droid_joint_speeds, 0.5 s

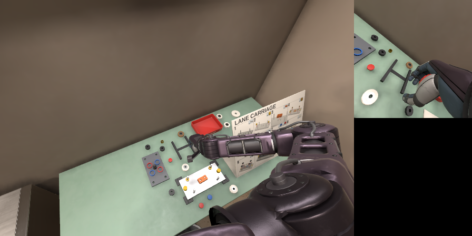R joints 26 64 -72 115 5 -54 84, 389 -253 108, 0 0 -100, 99 -12 0, 29, tips 12 19 104, 20 60 106, 5 59 105, -8 34 55, -19 34 48. Torso joints 863. Base. Camera 118 -37 758, 56 -27 -78, -44 -90 0

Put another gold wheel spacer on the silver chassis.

[0.49, -0.52, -0.11, -0.65, 0.56, 0.27, -0.82, 0.65, 0.000, 0.000, 0.000, 0.000, 0.000, 0.000, 0.000, 0.000, 0.000, 0.000, -0.001, 0.002, 0.002, -0.002, 0.004, 0.000, 0.000, 0.000, 0.000]
